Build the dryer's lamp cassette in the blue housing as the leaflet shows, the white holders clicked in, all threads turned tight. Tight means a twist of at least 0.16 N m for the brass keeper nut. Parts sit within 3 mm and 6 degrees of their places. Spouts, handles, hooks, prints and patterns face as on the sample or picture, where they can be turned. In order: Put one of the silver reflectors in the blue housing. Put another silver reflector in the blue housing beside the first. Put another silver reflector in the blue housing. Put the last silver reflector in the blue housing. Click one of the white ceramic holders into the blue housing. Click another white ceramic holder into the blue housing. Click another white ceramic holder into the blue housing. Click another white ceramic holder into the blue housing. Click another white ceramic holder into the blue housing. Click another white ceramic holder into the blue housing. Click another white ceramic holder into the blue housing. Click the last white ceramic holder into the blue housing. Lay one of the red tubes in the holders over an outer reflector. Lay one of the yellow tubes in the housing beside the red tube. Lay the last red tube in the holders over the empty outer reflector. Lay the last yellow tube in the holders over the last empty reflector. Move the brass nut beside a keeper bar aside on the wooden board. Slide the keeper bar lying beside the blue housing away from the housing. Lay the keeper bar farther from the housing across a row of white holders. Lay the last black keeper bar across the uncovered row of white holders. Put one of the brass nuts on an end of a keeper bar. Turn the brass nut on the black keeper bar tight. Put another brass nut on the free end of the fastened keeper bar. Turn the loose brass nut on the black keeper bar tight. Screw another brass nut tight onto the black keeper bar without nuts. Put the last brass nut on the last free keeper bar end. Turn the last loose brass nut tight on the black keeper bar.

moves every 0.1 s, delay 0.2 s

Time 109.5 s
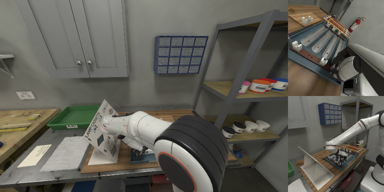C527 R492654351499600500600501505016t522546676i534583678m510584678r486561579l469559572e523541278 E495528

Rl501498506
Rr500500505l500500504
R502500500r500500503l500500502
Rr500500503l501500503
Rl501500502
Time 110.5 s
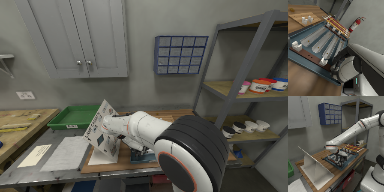C527 R492654351499600500600501505026t521543676i534589678m509590678r486557594l470556584e523541278 E495528

R518474523
R526481536
R529489541500500499500
R530496542
R530499543
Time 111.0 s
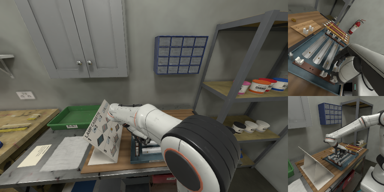C527 R500642363499600500600501505033t521539677i534594678m509594678r486557594l470556584e526540277 E495528

R530500543
R530500543
R530500542502499499500
R530500542
R530500542
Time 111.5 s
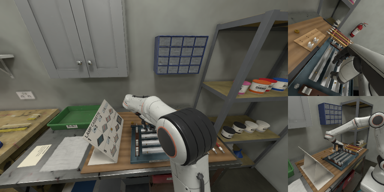C528 R516641386499600499600501505033t521539677i534594678m509594678r486557594l470556584e525544289 E495528

R530500543
R530500543
R530501543501499500500
R530503543
R530506542
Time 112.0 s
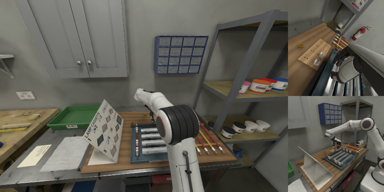C528 R534642412499600499600501506033t521539677i534594678m509594678r486557594l470556584e526552308 E495528

R525511535
R518518525
R510516514
R503508505
hold
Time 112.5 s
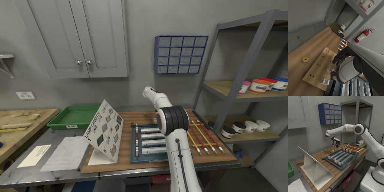C528 R545648428499600499600501507033t521539677i534594678m509594678r486557594l470556584e528562320 E495528

R500499499
hold
R500504499t500506500i500494500m500495500
R498511498
R498516498500499499500i500494500m500495500
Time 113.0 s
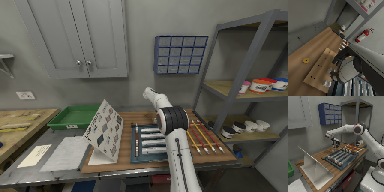C528 R546649429499600500600501507033t521539677i534594678m509594678r486557594l470556584e529563321 E495528

R499518498t500504500i500494500m500495500
R500513498t500504500i500494500m500495500
R500506498t500504500i500494500m500495500
Rt500504500i500494500m500495500
Rt500499500i500499499m500495500
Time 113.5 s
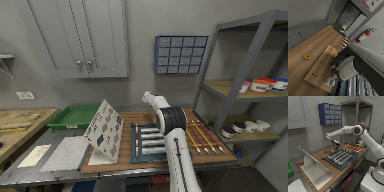C528 R545657428500600500600500508016t521547677i534584678m509585678r486557594l470556584e528564322 E495528

Rt501506498i499495498m500497499
Rt502522493i498489496m499492496r500501497l500500498
Rt504536486i497483494m499487493r500500496l501500496
Rt504539483i496481492m499484491r500500496
Rt505538484i496480492m499483491r500500496l501501496
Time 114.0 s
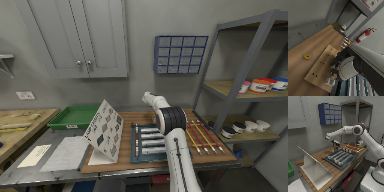C528 R545657428500600500600500508011t521549676i534581678m509582678r486557592l470556583e528564322 E495528

Rm498482491r500500496l501501496
Rr500500496
Rr500501496l500501497
Rr499501496l500501497
R500499499
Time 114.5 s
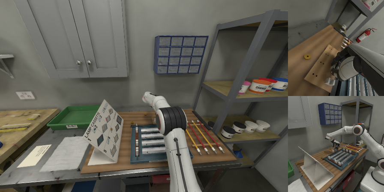C528 R545657428500600500600500508009t521550676i535580678m508582677r486557586l470557577e528564322 E495528

Rr499501497l500501497
hold
hold
R500488498r500502498l500501499
R497477496
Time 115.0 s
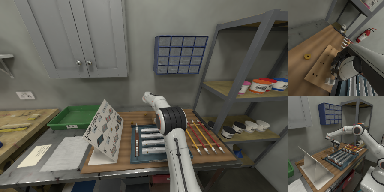C528 R545657428500600500600500508009t521550676i535580678m508582677r486558581l469559573e528564322 E495528

R487469487
R475468477500501500500
R466474469
R461483465500501499500
R459490463
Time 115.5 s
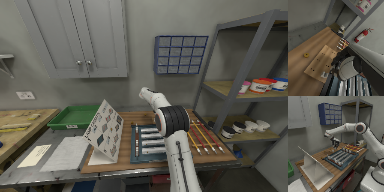C528 R535643420500600501600500507009t521550676i535580678m508582677r486560580l469560572e525556313 E495528

R459494464
R458497463499501500500
R458498462
R458500462498501500500
R459503463
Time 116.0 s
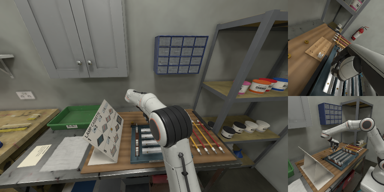C528 R514640402502600502600498506009t521550676i535580678m508582677r486560580l469560572e521551303 E495528

R459510464499501500500
R463515466
R473522475t506538484i494479492r499501499
R485524485
R494517493
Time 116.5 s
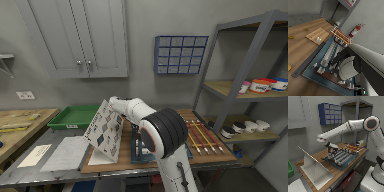C528 R493645384503600502600497504009t521550676i535580678m508582677r486560580l469560572e515549296 E495528

R499505498499500500500
R501499499
hold
R501499499500500501500
hold
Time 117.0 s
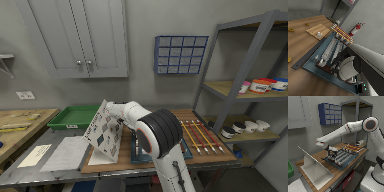C528 R490650381504600500600496504009t521550676i533581679m508581677r485561579l469560572e512550297 E495528

R501500499
R501503499499499500500
R501505499
R501506499
R501505499
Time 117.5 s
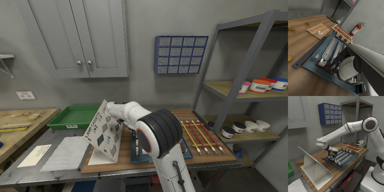C528 R490651381503600500600497505009t521550676i533581679m508581677r485561579l469560572e512550297 E495528

hold
hold
R501506499
R501510499
R501513499
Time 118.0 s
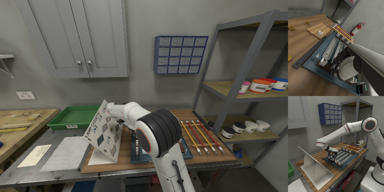C528 R490653381503600500600497505009t521550676i533581679m508582677r485561579l469560572e511550297 E495528

R501513499
Rt505537484i497480491r500501500
R501512499
hold
hold
R501508499
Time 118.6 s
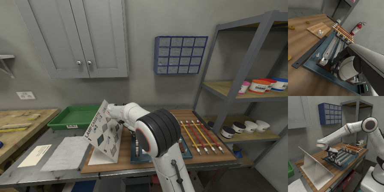C527 R489654382503600501600497505009t520551676i534581678m508582677r485561579l469560572e511551298 E495528

R501505499
R501501499
R501498499
hold
R501498500
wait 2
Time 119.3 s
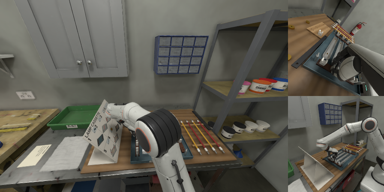C528 R490654381503600499600497505009t520551676i534581678m508582678r485561579l469560572e511550297 E495528

Rt502520494i498490497m500491496
R501499499t500501500i500499500m500499500
Rt500499500i500501500m500501500
Rt500499500i500501500m500501500
Rt500499499i500502499m500502499
Rt500498499i500502499m500502499
Rt500494500i500507500m500506500r500497504l501497503
Rt501495500r501496505l500498504
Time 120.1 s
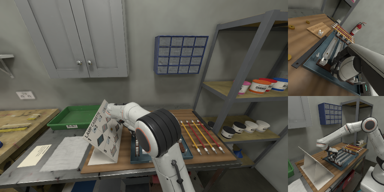C528 R490654381503600500600497505015t520548676i534583678m508584678r485561579l469560572e511550297 E495528

Rt501497501r500497509l501497508
Ri500501500r500499506l501499504
Rm501500500l502497505
R502499499t500501500r500500503l501499504
Rr500500503
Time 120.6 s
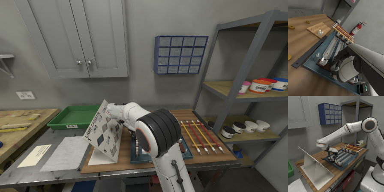C528 R490654381503600499600497505026t521543677i534590678m508590678r486557589l470556580e511551297 E495528

Rr500500503
Rr500500503l500501502
hold
R502492500t500496500i500504500m500504500
R502479500
R509472508
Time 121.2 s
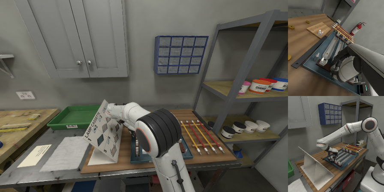C528 R490654381503600499600497505025t521543677i534590678m509590678r486557593l470556584e512550297 E495528

R522473522
R533481534
R536491538500499501500
R536497539
R537499539
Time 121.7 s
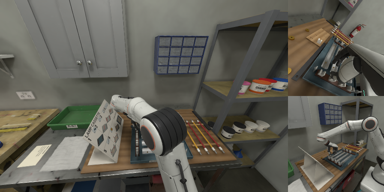C528 R498642390503600499600497505033t521539677i534594678m509594678r486557594l470556585e515550299 E495528

R538500540
R537501539502499501500
R537502539
R538505540
R531512533501500501500
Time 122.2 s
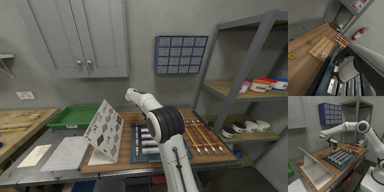C528 R517642412501600499600499506033t521539677i534594678m509594678r486557594l470556585e520555310 E495528

R522518524
R513516513
R505508504
hold
hold
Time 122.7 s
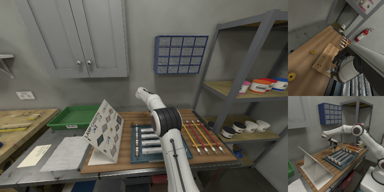C528 R532649427499600499600501507033t521539677i534594678m509594678r486557594l470556585e523564321 E495528

hold
hold
hold
R500499500
R499499500
hold
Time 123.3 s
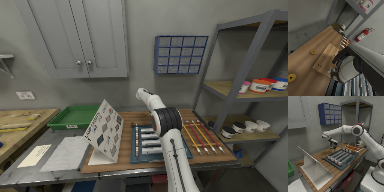C528 R532649427500600500600500507033t521539677i534594678m509594678r486557594l470556585e523564321 E495528

hold
hold
R501507498501497500500t500506500i500494500m500495500
R500515498501494500500
R500518498500495500500t500506500i500494500m500494500
R500516499t500505500i500494500m500494500
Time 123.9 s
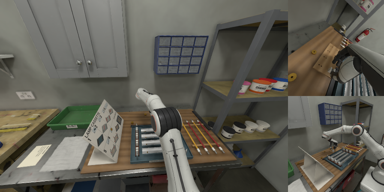C528 R531650427500600500600500509031t521540677i534593678m509593678r486557594l470556585e523563321 E495528

R500509499t500504500i500494500m500494500
Rt500504500i500494500m500494500
Rt500504500i500494500m500494500
R501499499t501506498i499496498m499497498
Rt502521493i498490496m499491495r500500497l501500497
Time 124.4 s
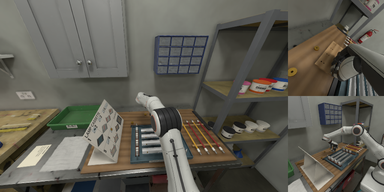C528 R531657427500600500599500513014t521548677i534583679m509584678r486557594l470556585e523564321 E495528

Rt504535486i496484493m499485492r500500496
Rt504538483i496481492m499483491r500500496l501501496
Rm499482491r500500496l501501496
Rt504537484i496480492m498482491r500500496
Rr500501496l500501497
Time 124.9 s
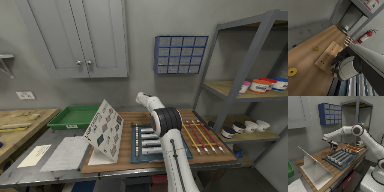C528 R531657427500600500599500513009t521551676i534581678m509582678r486557590l470556581e523564321 E495528

R501497499r500501496l500501497
R501488499
R503477496r500501496l500501497
R509468484
R517466471r499501497l500501497
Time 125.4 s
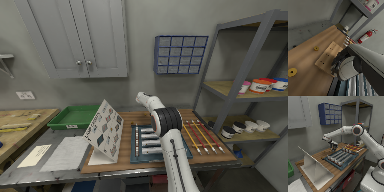C528 R531654427500600500599500513009t521551676i533582678m508582678r486558584l470558576e523562319 E495528

R523471461500501499500
R526479455r499502498
R526487453499501498500
R528490452499502498500
R528492452
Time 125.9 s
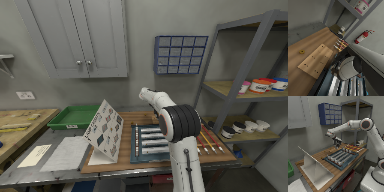C528 R540640412500600501599499512009t521551676i533582678m508582678r486559580l469559573e529550304 E495528

R527494452498502499500
R528496451498502498500
R527498452
R528502452499502498500
R527506452
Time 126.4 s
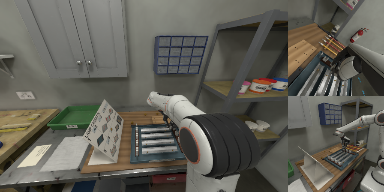C528 R555636385502600501599498510009t521551676i533582678m508582678r485560580l469559573e536540279 E495528

R526515455499502498500
R523523460
R516529473
R509528485
R503518494
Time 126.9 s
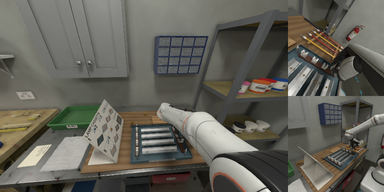C527 R569643361504600501600496507009t521551676i533582678m508582678r485560580l469559573e539538259 E495528

R501506498499501499500
hold
hold
R499505501499500500500
R498510501
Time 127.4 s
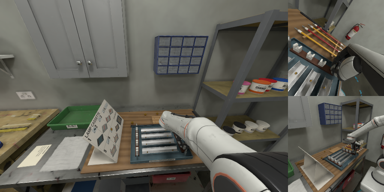C527 R571650357505600500600495507009t521551676i533582678m508582678r485560580l469559573e538538259 E495528

R499508501499499500500
Rt504536485r500501499
hold
hold
R500505499
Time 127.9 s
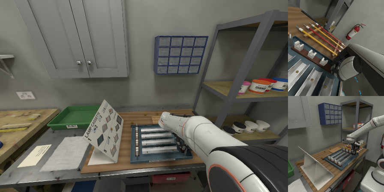C527 R571653357505600498600495508009t521551676i533582678m508582677r486560580l469559573e538538262 E495528

R500509499
R500512499
R501513499
R500512499t505536484
hold
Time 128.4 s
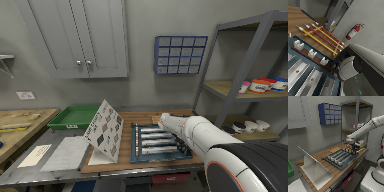C527 R571654358505600499600495507009t520551676i533582678m508582677r486561579l469559573e538538263 E495528

hold
R500508499499500500500
R500504499
R500501500
R500499500
R500498499
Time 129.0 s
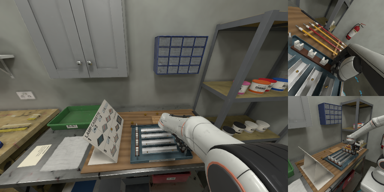C527 R571654357506600499600495507009t520551675i533582678m508582677r486561579l469559573e538538263 E495528

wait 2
R500499500t504528490i498485495m500486494
R500500500t501510497i499495498m500495498
Rt500499500i500501500m500501500
Rt500499500
Rt500498500i500502500m499502500
Rt500498500i500502500m500502500
